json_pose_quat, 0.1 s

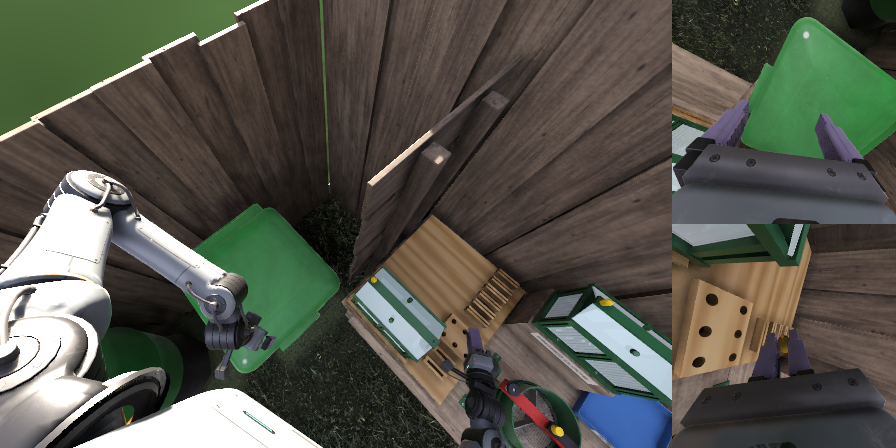R 415 -346 150, 85 13 -51, 46 28 84, 16. L 110 230 235, 0 0 -100, 0 100 0, 94. Base. Camera 211 28 1019, 35 19 -92, 48 -88 0
{"right": {"position": [0.415, -0.346, 0.150], "rotation": [0.359, 0.493, 0.716, 0.340], "gripper": 0.016}, "left": {"position": [0.110, 0.230, 0.235], "rotation": [0.000, 0.000, -1.000, 0.000], "gripper": 0.094}, "base": [0.000, 0.000, 0.000]}

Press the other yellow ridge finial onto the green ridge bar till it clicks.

{"right": {"position": [0.408, -0.335, 0.162], "rotation": [0.337, 0.526, 0.672, 0.397], "gripper": 0.000}}
